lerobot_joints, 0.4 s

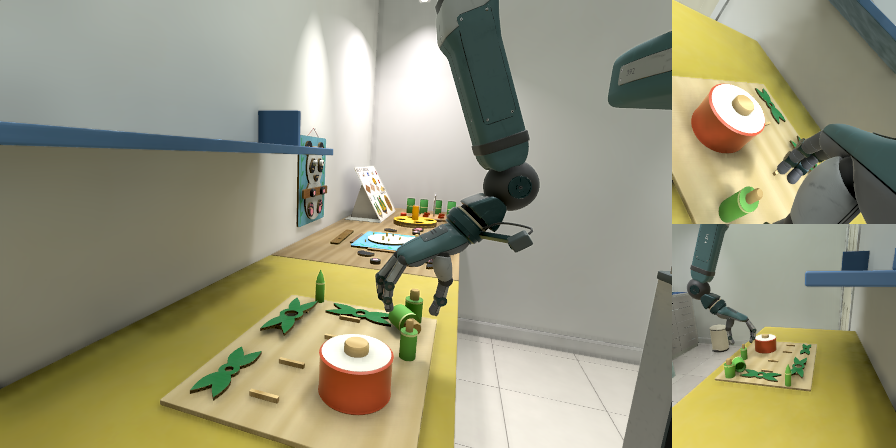R joints 5 78 123 -64 -6, 437 -24 93, 9 -8 -99, 100 0 9, 57, tips 15 11 124, 21 83 126, 4 83 126. Torso joints 898. Camera 563 521 324, 0 -98 -19, -100 -1 4
{"j1.pos": 5.3, "j2.pos": 78.2, "j3.pos": 123.1, "j4.pos": -63.8, "j5.pos": -6.4, "grip.pos": 59, "thumb_x.pos": 15.2, "thumb_y.pos": 10.8, "thumb_z.pos": 124.3, "index_x.pos": 20.7, "index_y.pos": 83.1, "index_z.pos": 125.8, "middle_x.pos": 3.6, "middle_y.pos": 82.7, "middle_z.pos": 125.7, "t1.pos": 898.2}

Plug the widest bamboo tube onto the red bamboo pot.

{"j1.pos": 8.3, "j2.pos": 79.2, "j3.pos": 122.6, "j4.pos": -65.3, "j5.pos": -19.7, "grip.pos": 60, "thumb_x.pos": 15.3, "thumb_y.pos": 10.4, "thumb_z.pos": 124.3, "index_x.pos": 20.7, "index_y.pos": 83.4, "index_z.pos": 125.8, "middle_x.pos": 3.6, "middle_y.pos": 82.8, "middle_z.pos": 125.6, "t1.pos": 898.2}
